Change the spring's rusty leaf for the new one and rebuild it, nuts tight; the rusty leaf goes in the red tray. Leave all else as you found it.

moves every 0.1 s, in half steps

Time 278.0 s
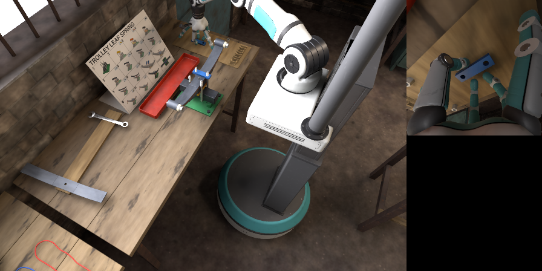C557 R488758582500600500547500588039t500472647i606466635m516522647r484522646l393465634e535644508

R502442499i508498494
R501416497i505498496
R501398497l498499498
R501392497i501500499
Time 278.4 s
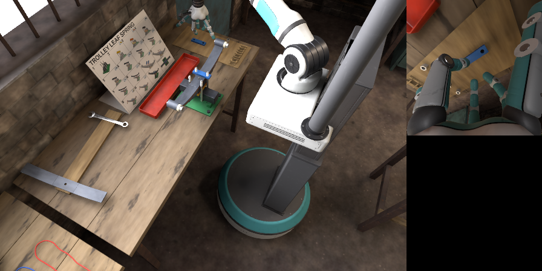C557 R488740582500600501547499588038t500472647i612463630m516522647r484522646l388463630e537632505

R501390491500492500500i501500499l499500499
R503392478500480500500
R503404454498460501500i502499498
R505424427497436499500
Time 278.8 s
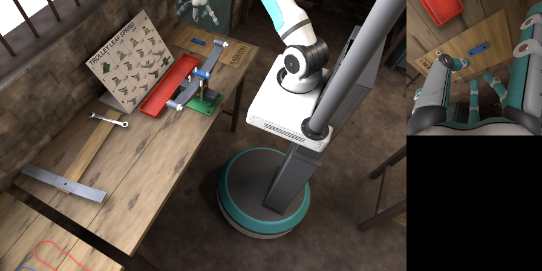C557 R489718576500600500525500597038t500472647i612464630m516522647r484522646l387463629e540616499

R506448407499418498500
R506472394500406500500i501500499
R507488390500400500500
R509496389499400498500
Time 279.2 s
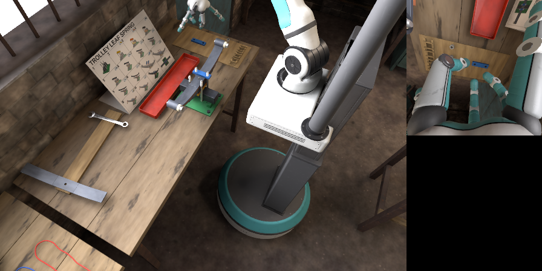C557 R490713553499600501455499589038t500472647i613463629m516522647r484522646l387463629e543598485

R509498389497400499500
R509498389497400499500
R509498389499398498500
R509498389499398498500
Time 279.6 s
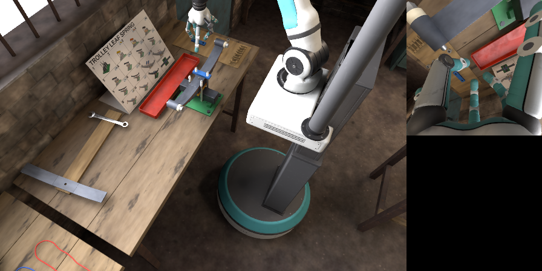C557 R491713528500600501405500532038t500472647i613463629m516522647r484522646l387463629e546587472

R507498390497400499500
R507498390498400501500
R509500391498400501500
R509500391497400499500
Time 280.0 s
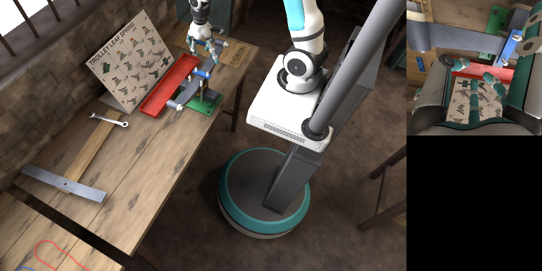C557 R492713504500600501410500457038t500472647i613463629m516522647r484522646l387463629e550580460

R509504396499402498500
R507510403500408500500
R506518426498432501500
R507524459498462501500
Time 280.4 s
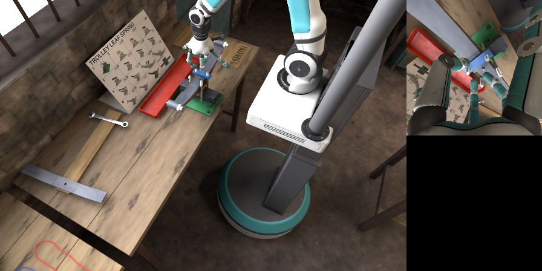C557 R493716485500600501450501414038t500472647i613463629m516522647r484522646l387463629e552577451

R505520484498484501500
hold
R503502501
hold
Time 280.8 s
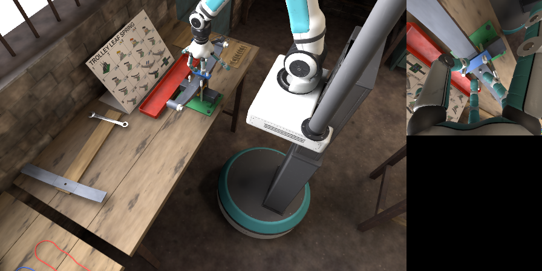C557 R493718484500600500453500412038t500472647i613463629m516522647r484522646l387463629e551578452

hold
R502498499500500500500
R502500499
R503508501
R503518501
